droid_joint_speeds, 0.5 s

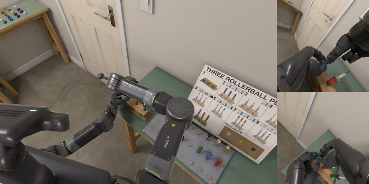R joints 92 13 -93 87 50 -83 89, 567 3 94, 0 1 -100, 98 -18 0, 2, tips 10 36 123, 24 51 124, 7 55 125, -10 41 57, -22 41 51. L joints 22 8 -43 103 -38 -55 133, 562 7 57, 73 -61 -31, -64 -77 0, 9, tips 15 -35 124, 24 -58 125, 5 -59 125, -10 -42 56, -22 -42 51. Torso joints 244. Base. Camera 17 -259 868, 57 21 -79, 29 -96 -5

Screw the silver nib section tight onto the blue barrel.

[-0.02, -0.27, 0.03, -0.35, 0.07, -0.45, 0.56, 1.00, 0.008, 0.001, -0.001, 0.000, 0.000, 0.000, -0.002, -0.004, -0.004, -0.001, 0.005, -0.002, 0.000, 0.000, 0.000, 0.00, 0.00, 0.00, 0.00, 0.00, 0.00, 0.00, 1.00, 0.000, 0.000, 0.000, 0.000, 0.000, 0.000, 0.000, 0.000, 0.000, 0.000, 0.000, 0.000, 0.000, 0.000, 0.000, 0.000, 0.000, 0.000, 0.000]
